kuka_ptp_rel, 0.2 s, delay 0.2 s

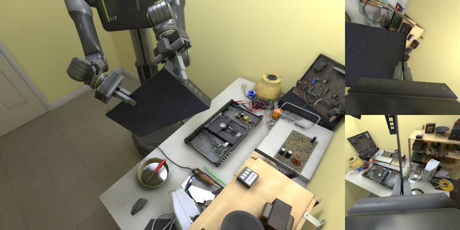R joints 42 -9 79 43 -84 134, 632 77 421, 24 80 -54, 95 -32 -5, 5. L joints 44 7 106 -13 -99 -31, 676 254 536, 77 26 -59, 22 75 62, 4. Torso joints 912. Camera 1127 253 846, -70 -6 -72, 0 100 -9

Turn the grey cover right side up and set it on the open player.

R: GRIP(0.0)
L: GRIP(28.9)
